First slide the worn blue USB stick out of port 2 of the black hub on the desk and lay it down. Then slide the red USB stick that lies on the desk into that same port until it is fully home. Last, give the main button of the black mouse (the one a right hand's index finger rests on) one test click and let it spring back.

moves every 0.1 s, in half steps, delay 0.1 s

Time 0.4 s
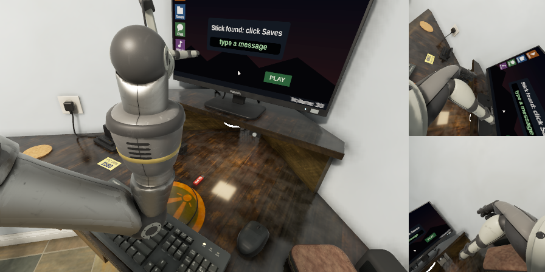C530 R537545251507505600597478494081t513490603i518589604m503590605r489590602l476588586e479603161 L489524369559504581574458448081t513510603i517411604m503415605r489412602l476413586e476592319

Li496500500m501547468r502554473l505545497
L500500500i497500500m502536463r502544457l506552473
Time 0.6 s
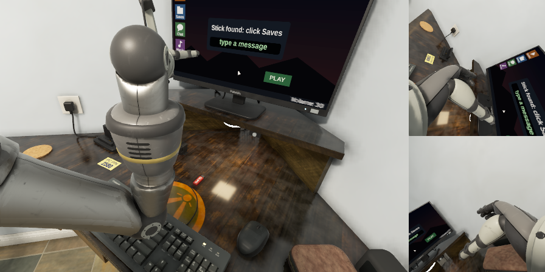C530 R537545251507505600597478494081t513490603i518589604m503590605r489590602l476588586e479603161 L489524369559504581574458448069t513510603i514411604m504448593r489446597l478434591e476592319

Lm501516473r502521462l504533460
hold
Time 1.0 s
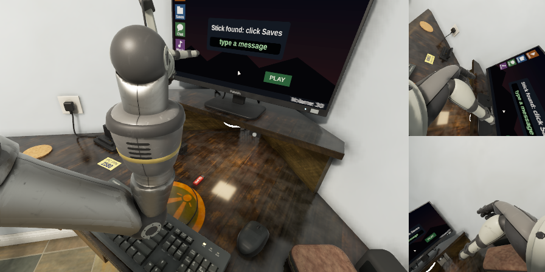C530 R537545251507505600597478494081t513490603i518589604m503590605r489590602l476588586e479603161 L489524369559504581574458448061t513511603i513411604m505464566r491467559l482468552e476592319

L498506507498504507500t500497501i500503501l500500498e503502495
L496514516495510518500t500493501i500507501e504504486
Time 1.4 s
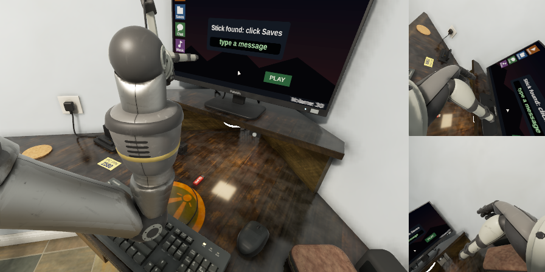C530 R537545251507505600597478494081t513490603i518589604m503590605r489590602l476588586e479603161 L488527372564513576575465443050t513504604i513419605m505463563r491466556l482468550e476592317

L481540539491530545500t500489489i500509489e485508507
L477546542492534550500t500489488i500509489e453514537
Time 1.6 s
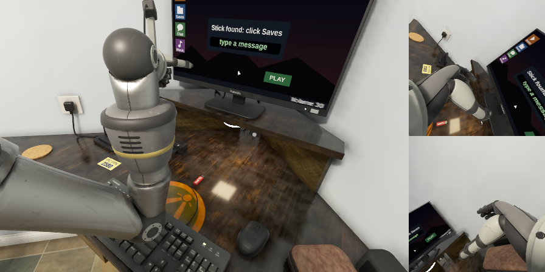C530 R537545251507505600597478494081t513490603i518589604m503590605r489590602l476588586e479603161 L487531376568526568573475436040t513497599i513426598m505463563r491466556l482468550e475593317

L471550540496540554500t500490491i500509493e430520551
L467554535496542554500t501490496i501510497e427520543
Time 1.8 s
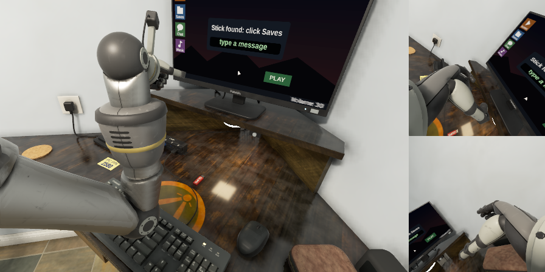C530 R537546251507505600597478494081t513490603i518589604m503590605r489590602l476588586e479603161 L484537380571541558567488427030t513490592i513432592m505463563r491466556l482468550e468595323

L467552529499544551500t501490498i501509499e430518530
L467552529502548547500t500493499i501507498m500500499r500500498l500500499
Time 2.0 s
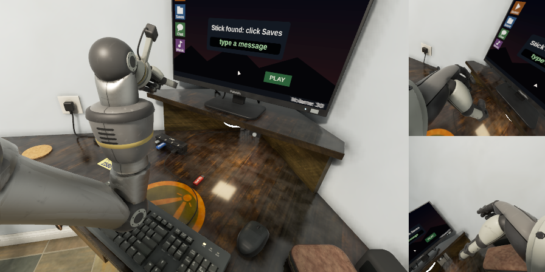C530 R537545251507505600597478494081t513490603i518589604m503590605r489590602l476588586e479603161 L481543382570555546556499417021t514484591i514438592m505463563r491466556l482468550e460597326

L471552534504550547500t500502500i500501500m501500500r500500499
L474552537505550544500t500501500i500501500
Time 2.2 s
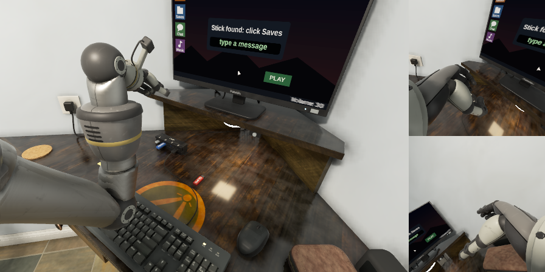C530 R537545251507505600597478494081t513490603i518589604m503590605r489590602l476588586e479603161 L477549386567566534539508408017t513482590i514441590m505463562r491466555l482468550e453599328

L476554539507552542500i500500501
L476554539510554539500t500497500
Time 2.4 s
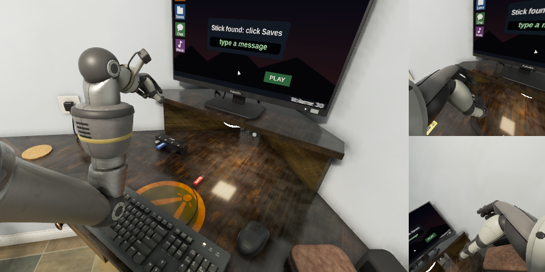C530 R537545251507505600597478494081t513490603i518589604m503590605r489590602l476588586e479603161 L474555389561576524519515403019t514483590i514441591m506463562r492466555l482468550e445600330

L476554539511556536500t500493498i501508498m500500499
L476554537512556534500t501485495i502515493m500500497r500500498l501499498
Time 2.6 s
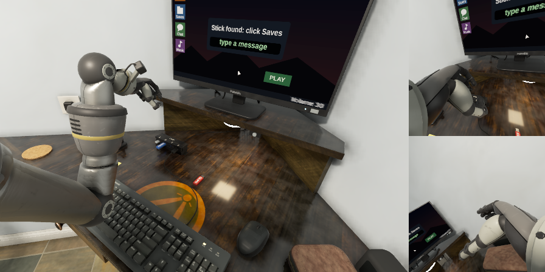C530 R537545251507505600597478494081t513490603i518589604m503590605r489590602l476588586e479603161 L472561393554583515496520402015t514481590i514442591m506463562r492466555l482468550e438601331

L476554537514558533500t501500500i499500500m499500500r500500501l501500500
L476554537516558531500t500504502i499493503r500500501
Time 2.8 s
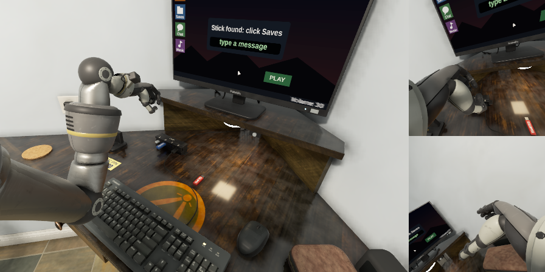C530 R537545251507505600597478494081t513490603i518589604m503590605r489590602l476588586e479603161 L469567397546588508473523407004t514473588i516451588m506463561r492466554l482467549e431601332

L476556537517558528500i498490504
L476556537518560526500m500500501l500500501
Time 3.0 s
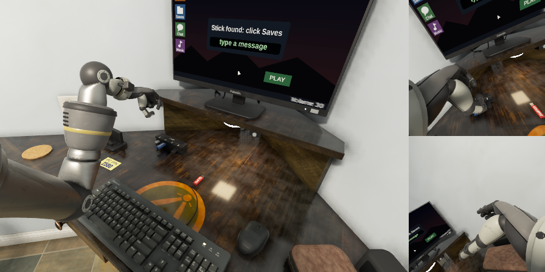C530 R537545251507505600597478494081t513490603i518589604m503590605r489590602l476588586e479603161 L466573401538592505451524416014t514479590i514442592m505464562r492467555l482468550e424600333

L476556537520562523500
L476556537522560523500
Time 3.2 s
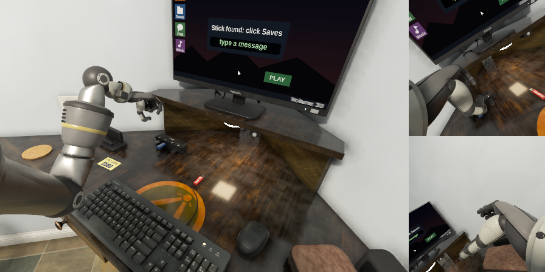C530 R537545251507505600597478494081t513490603i518589604m503590605r489590602l476588586e479603161 L463579405531595503431524431015t514480591i514441592m505464562r492466556l482467550e418598335

L478556536521560521500e465478521
L478556536522562518500e472474525
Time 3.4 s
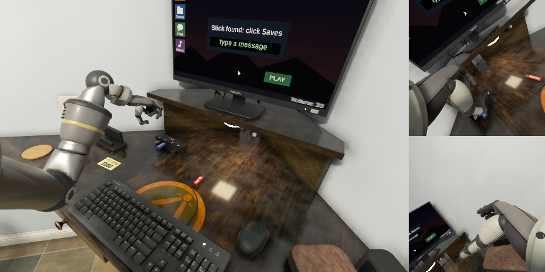C530 R537545251507505600597478494081t513490603i518589604m503590605r489590602l476588586e479603161 L460586409524597505416523450016t514480591i514441592m505464563r492466556l482467550e414596338

L480556537524562518500
L485556540526560515500
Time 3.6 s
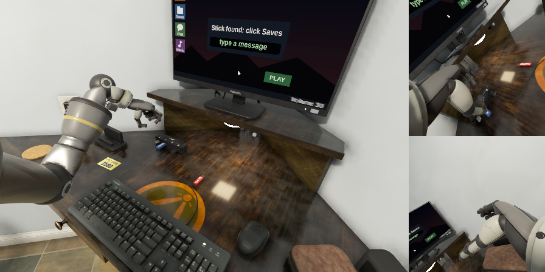C530 R537545251507505600597478494081t513490603i518589604m503590605r489590602l476588586e479603161 L458592413519598508406521473016t514480591i514441592m505464563r492466556l482467550e411592341

L493554544526560515500
L503552549527560513500
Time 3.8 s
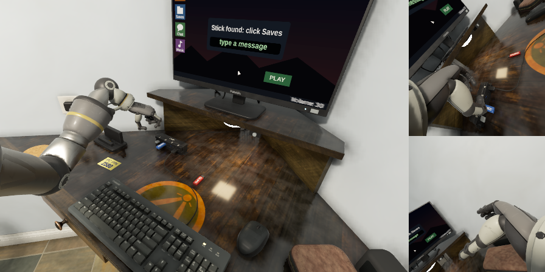C530 R537545251507505600597478494081t513490603i518589604m503590605r489590602l476588586e479603161 L457598418517598513402517496016t514480591i514441592m505464563r492466556l482467550e410588345

L511546551529560512500
L518542547528556510500
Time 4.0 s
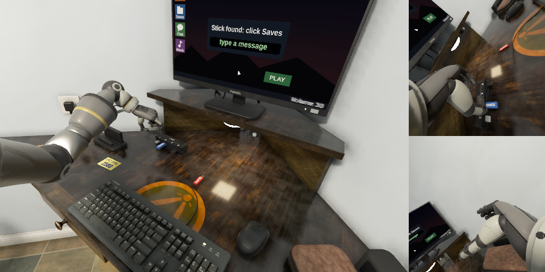C530 R537545251507505600597478494081t513490603i518589604m503590605r489590602l476588586e479603161 L458603423516597519403512519016t514480591i514441592m505464563r492466556l482467550e411582350

L519534540526550509500
L518526532521542506500
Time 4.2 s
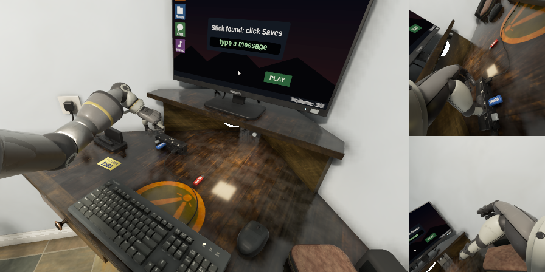C530 R537545251507505600597478494081t513490603i518589604m503590605r489590602l476588586e479603161 L460606428517595525408507538016t514480591i514441592m505464563r492466556l482467550e414577355

L514518525516532504500
L510512518513524502500
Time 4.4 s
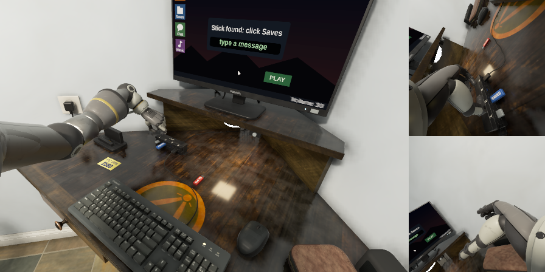C530 R537545251507505600597478494081t513490603i518589604m503590605r489590602l476588586e479603161 L462608430519594528412504548016t514480591i514441592m505464563r492466556l482467550e416574357

L505506511509514501500
hold
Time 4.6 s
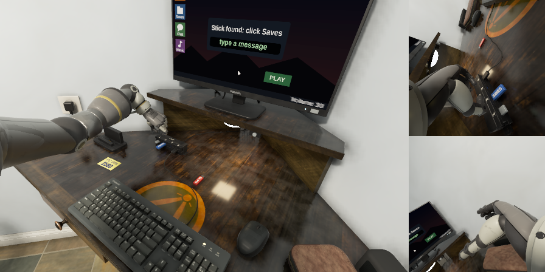C530 R537545251507505600597478494081t513490603i518589604m503590605r489590602l476588586e479603161 L463609432520593530416500555016t514480591i514441592m505464563r492466556l482467550e418570359

hold
L500502500
L499514498
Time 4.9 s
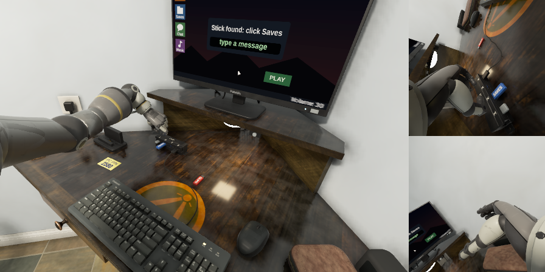C530 R537545251507505600597478494081t513490603i518589604m503590605r489590602l476588586e479603161 L463609432521593531417500555016t514480591i514441592m505464563r492466556l482467550e419570359

L499526496
L498536492501502502500
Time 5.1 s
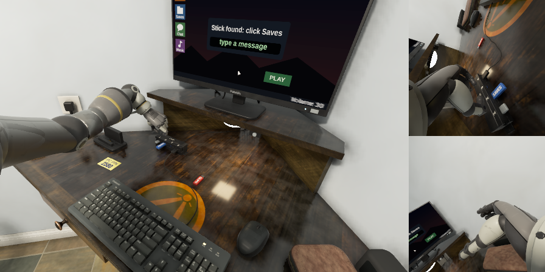C530 R537545251507505600597478494081t513490603i518589604m503590605r489590602l476588586e479603161 L463611432521593531417500555016t514480591i514441592m505464563r492466556l482467550e419571359

L498542492
L498544492
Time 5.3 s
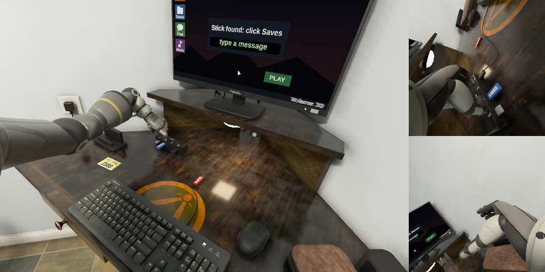C530 R537545251507505600597478494081t513490603i518589604m503590605r489590602l476588586e479603161 L462615431520593531417500556016t514480591i514441592m505464563r492466556l482467550e419573358

L499540496
L499534496
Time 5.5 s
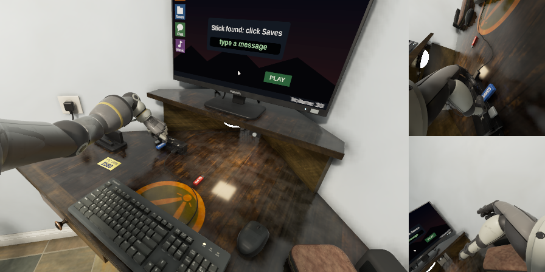C530 R537545251507505600597478494081t513490603i518589604m503590605r489590602l476588586e479603161 L462619431520593531417499556016t514480591i514441592m505464563r492466556l482467550e419573358

L499526498
L500520500
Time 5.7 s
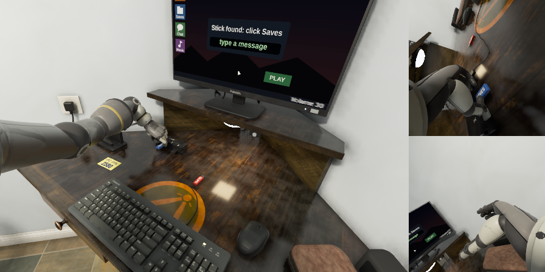C530 R537545251507505600597478494081t513490603i518589604m503590605r489590602l476588586e479603161 L462623430520593531417500556016t514480591i514441592m505464563r492466556l482467550e420574357

L500512500
hold
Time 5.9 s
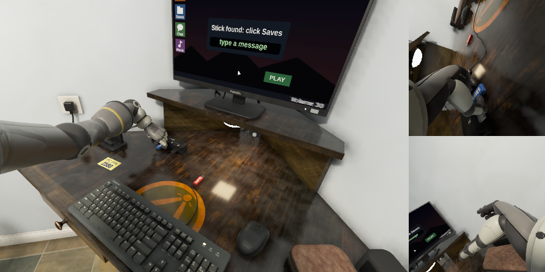C530 R537545251507505600597478494081t513490603i518589604m503590605r489590602l476588586e479603161 L462625430520593531417500556016t514480591i514441592m505464563r492466556l482467550e421574357

hold
L501500502
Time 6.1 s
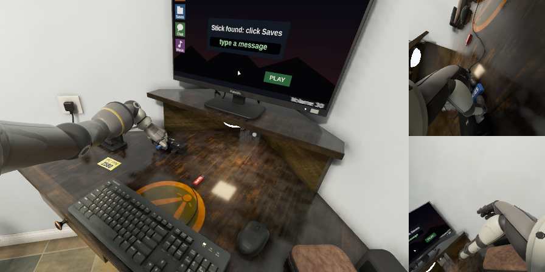C530 R537545251507505600597478494081t513490603i518589604m503590605r489590602l476588586e479603161 L462625430520593531417499556016t514480591i514441592m505464563r492466556l482467550e421574357

hold
hold
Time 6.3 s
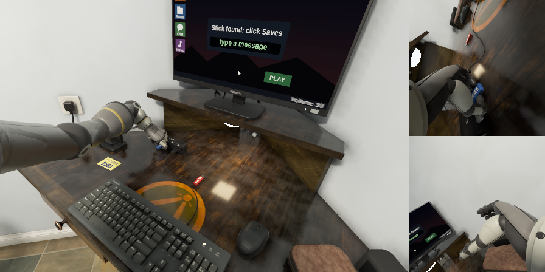C530 R537545251507505600597478494081t513490603i518589604m503590605r489590602l476588586e479603161 L462625430520593531417500556016t514480591i514441592m505464563r492466556l482467550e421574357

Lt500498500i500502500
Lt501495500i501505500
hold
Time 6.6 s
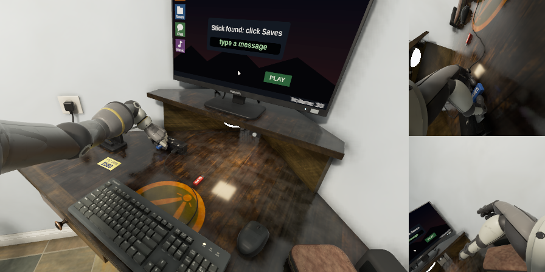C530 R537545251507505600597478494081t513490603i518589604m503590605r489590602l476588586e479603161 L462625430520593531417499556014t514479591i514442592m505464563r492466556l482467550e421574357

Li501505500
Lt499503500i500505500
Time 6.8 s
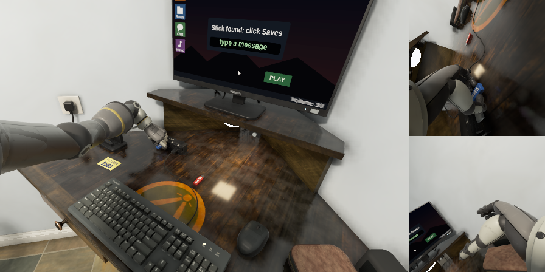C530 R537545251507505600597478494081t513490603i518589604m503590605r489590602l476588586e479603161 L462625430520593531417499556010t515476591i515445592m505464563r492466556l482467550e421574357

Li500505500
Li500505500
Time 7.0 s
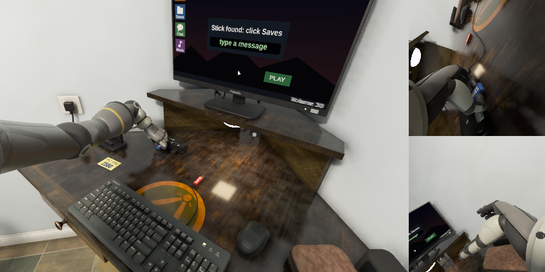C530 R537545251507505600597478494081t513490603i518589604m503590605r489590602l476588586e479603161 L462625430520593531417499556009t514477591i515447592m505464563r492466556l482467550e421574357

Lt501491497i502508496m500500499r500500499l500500499
Lt502481491i503515489m500500497r500500497l500500498
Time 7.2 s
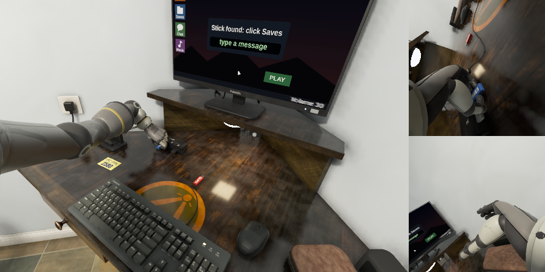C530 R537545251507505600597478494081t513490603i518589604m503590605r489590602l476588586e479603161 L462625430520593531417500556010t514479591i515449592m505464562r492466556l482467550e421574357

Lt504475486i505520483l501500498
L499500498m500500497l501500498
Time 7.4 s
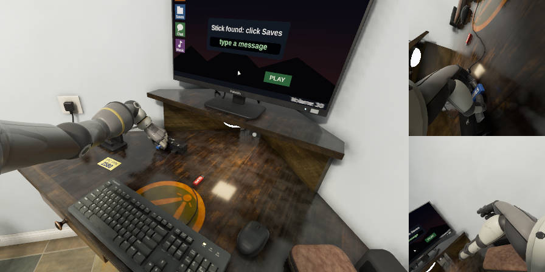C530 R537545251507505600597478494081t513490603i518589604m503590605r489590602l476588586e479603161 L462625431520593531417499556007t514476590i516450592m505464561r492466554l482467549e421574358

L496500495t503475485i504522482m500500497r500500498l501499498
L493500492i505523482r500500498
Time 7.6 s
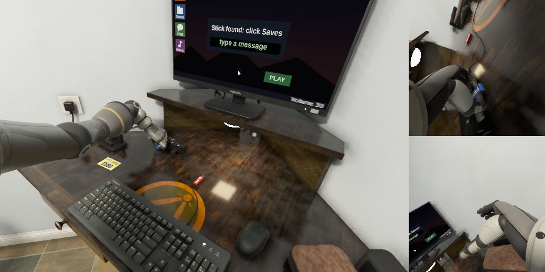C530 R537545251507505600597478494081t513490603i518589604m503590605r489590602l476588586e479603161 L462625430520593531417499556007t514476591i515450592m505464559r492467553l483467548e421574357

L492500488m500500497r500500498l500500498
L490502482
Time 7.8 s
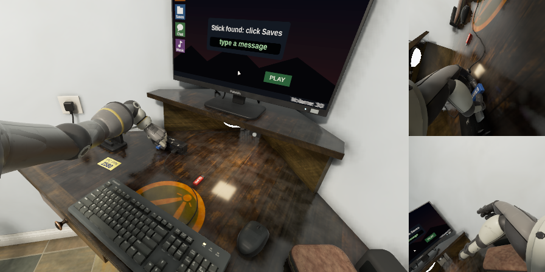C530 R537546251507505600597479494081t513490603i518589604m503590605r489590602l476588586e479603161 L462625430520593531417499556006t513475591i515449593m505464557r492466552l483467547e419575356

L487502479i506524479m500500497r500500498l500500498
L485500477
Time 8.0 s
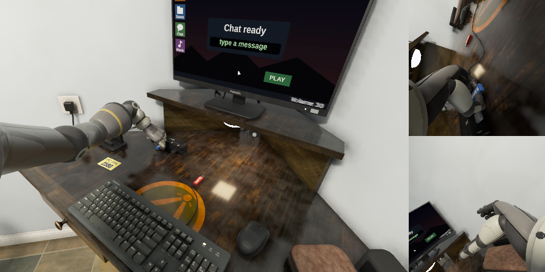C530 R537546251507505600597478494081t513490603i518589604m503590605r489590602l476588586e479603161 L461625428520593531417499556006t514475591i515449593m505464556r492467551l482467546e417578355

L487500479
L488500481m500499499r500499498l500499499
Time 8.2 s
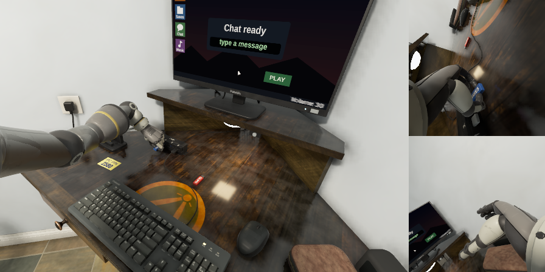C530 R537545251507505600597478494081t513490603i518589604m503590605r489590602l476588586e479603161 L459625426520593531417499556006t514475591i515449593m505463554r492467550l482467545e414580353

L491500486
L496500495
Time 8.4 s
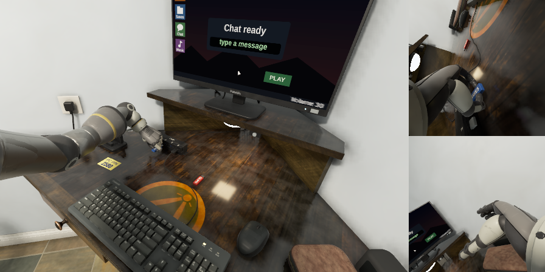C530 R537545251507505600597478494081t513490603i518589604m503590605r489590602l476588586e479603161 L458625424520593531417499556006t514475591i515449593m505463554r492466549l482466544e413582351

hold
hold
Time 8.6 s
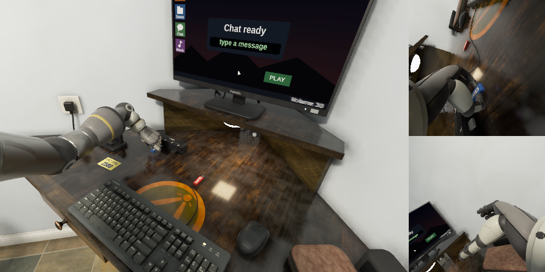C530 R537545251507505600597478494081t513490603i518589604m503590605r489590602l476588586e479603161 L457625424520593531417499556007t514475591i515449593m505463553r492466548l482466544e413582351

L502500485m500500499r500499499l500499499
L505500469
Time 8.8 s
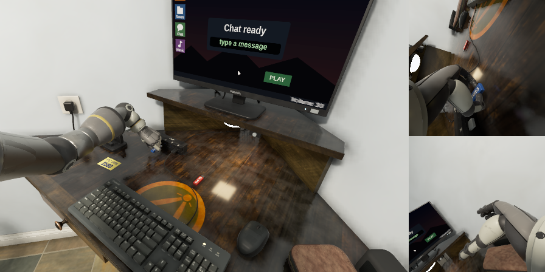C530 R537545251507505600597478494081t513490603i518589604m503590605r489590602l476588586e479603161 L458625423520593531417499556007t514475591i515449593m505463553r492466548l482466544e412582350

L509502455
L511500453
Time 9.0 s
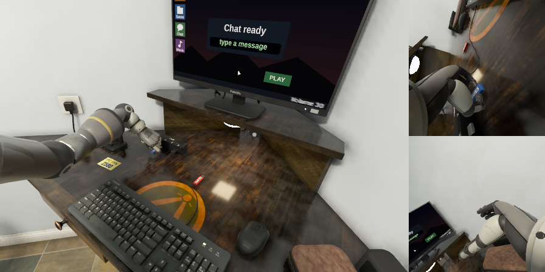C530 R537545251507505600597478494081t513490603i518589604m503590605r489590602l476588586e479603161 L458625419520593531417499556007t514475591i515449593m505463553r492465547l482465543e410586346

L509508455
L506514465
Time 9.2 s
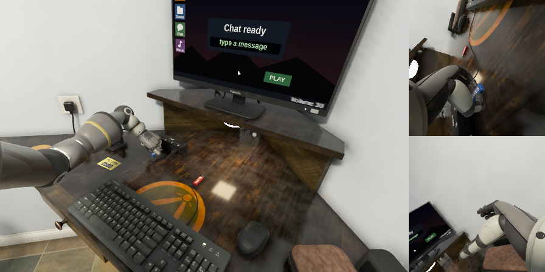C530 R537545251507505600597478494081t513490603i518589604m503590605r489590602l476588586e479603161 L459625414520593531417499556007t514475591i515449593m505463552r492465547l482465543e408589343

L504520480
L502522493
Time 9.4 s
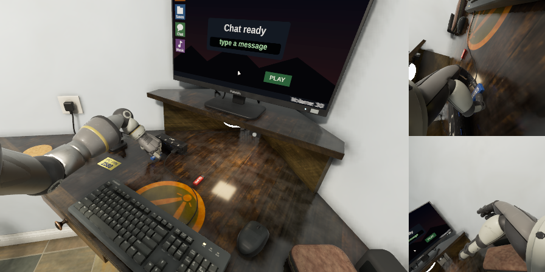C530 R537545251507505600597478494081t513490603i518589604m503590605r489590602l476588586e479603161 L460627411520593531417499556007t514475591i515449593m505463552r492465547l482465543e407591340

L502518499
L500510500
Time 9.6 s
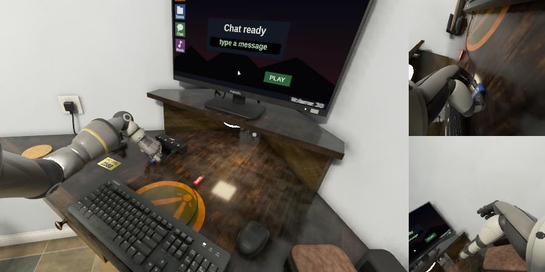C530 R537545251507505600597478494081t513490603i518589604m503590605r489590602l476588586e479603161 L460630410520593531417499556007t514475591i515449593m505463552r492465547l482465543e408591340

Li506523480r499499500
hold
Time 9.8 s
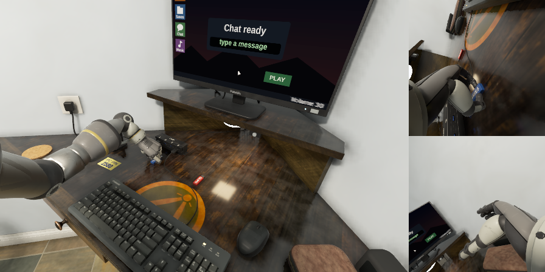C530 R537545251507505600597478494081t513490603i518589604m503590605r489590602l476588586e479603161 L460630410520593531417500556007t514475591i515449593m505463552r492465547l482465543e408591340

hold
L500502500
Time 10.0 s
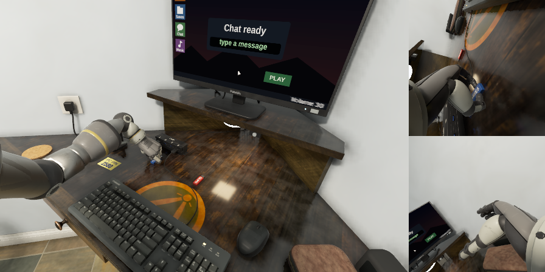C530 R537545251507505600597478494081t513490603i518589604m503590605r489590602l476588586e479603161 L460630410520593531417500556007t515475591i515449592m505463552r491464547l482465543e408591340

Lt502481490i504519487
Lt500493497i501507496
